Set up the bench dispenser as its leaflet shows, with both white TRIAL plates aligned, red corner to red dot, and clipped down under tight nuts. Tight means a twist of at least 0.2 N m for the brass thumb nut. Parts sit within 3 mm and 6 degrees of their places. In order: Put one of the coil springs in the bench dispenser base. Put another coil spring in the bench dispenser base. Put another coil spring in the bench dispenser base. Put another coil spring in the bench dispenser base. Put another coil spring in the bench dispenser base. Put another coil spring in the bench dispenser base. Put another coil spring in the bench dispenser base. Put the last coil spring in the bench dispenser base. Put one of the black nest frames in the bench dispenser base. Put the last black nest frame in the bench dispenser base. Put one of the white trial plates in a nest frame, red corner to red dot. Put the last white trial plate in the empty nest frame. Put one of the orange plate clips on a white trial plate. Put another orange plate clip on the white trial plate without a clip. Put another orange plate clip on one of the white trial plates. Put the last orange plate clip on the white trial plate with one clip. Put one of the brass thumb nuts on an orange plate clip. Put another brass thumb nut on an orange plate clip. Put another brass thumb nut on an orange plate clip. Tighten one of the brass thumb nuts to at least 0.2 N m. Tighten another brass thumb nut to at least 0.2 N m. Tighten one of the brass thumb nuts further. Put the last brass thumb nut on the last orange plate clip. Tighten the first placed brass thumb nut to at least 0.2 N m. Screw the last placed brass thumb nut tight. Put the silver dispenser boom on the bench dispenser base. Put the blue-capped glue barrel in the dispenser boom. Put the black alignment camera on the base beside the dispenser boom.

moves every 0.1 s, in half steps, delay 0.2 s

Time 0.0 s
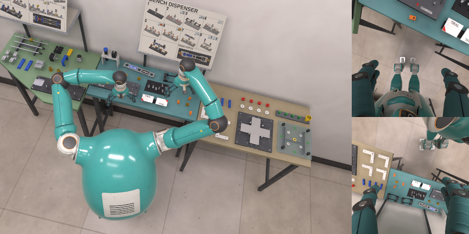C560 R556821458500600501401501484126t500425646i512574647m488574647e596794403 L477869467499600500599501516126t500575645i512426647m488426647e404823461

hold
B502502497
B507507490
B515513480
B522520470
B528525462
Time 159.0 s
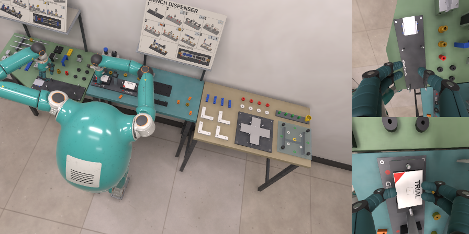C560 R440909533503598518519481596043t500467631i512528630m488528630e509845502 L366880508500600500537500593030t500524646i512477646m488477646e321824449

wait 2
R499502499
R499504499
hold
R500502500
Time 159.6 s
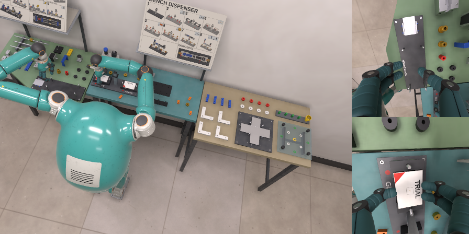C560 R439909533504598518519481596043t500467631i512528630m488528630e509845502 L366880508500600500537500593030t500524646i512477646m488477646e321824449

R500502500
R500504500
hold
hold
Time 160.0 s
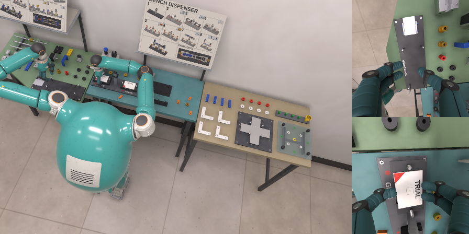C560 R439909533504598518519481596043t500467631i512528630m488528630e508846502 L366880508500600500537500593030t500524646i512477646m488477646e321824449

R500500500503500500500i500496498m500496498
Rt500504498i500497500m500496500
R500500503500500500500t500504499i500498502m500498502
Rt500505500i500497502m500497502
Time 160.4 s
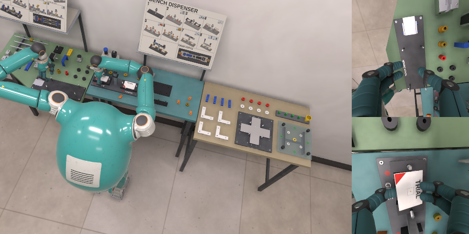C560 R439910533504598520519480596037t500470630i512524629m488524629e509846502 L366880508500600500537500593030t500524646i512477646m488477646e321824449

R500500500t500505500i500496501m500496501
Ri500496501m500496501
R500500500t500504499i500495500m500495500
Rt500504500i500495500m500495500
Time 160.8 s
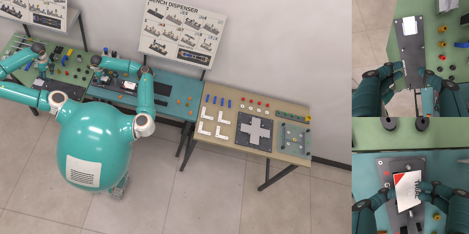C560 R439909534504598519519480596029t500476630i512522630m488521630e509846502 L366880508500600500537500593030t500524646i512477646m488477646e321824449

Rt500504500i500495500m500495500
Rt500499500i500499500m500499500
Rt500500499i500499499m500499499
Rt500501498i500498499m500498499
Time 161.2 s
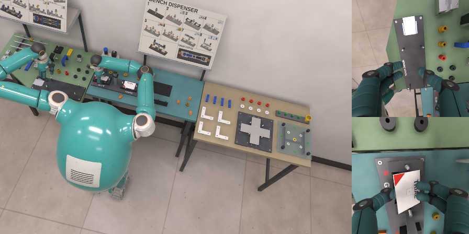C560 R439909534504598520519480596021t500479630i512518631m488518631e509846502 L366880508500600500537500593030t500524646i512477646m488477646e321824449

hold
Rt500502499
Rt500501500i500499500m500499500
Rt500499501i500501500m500501500
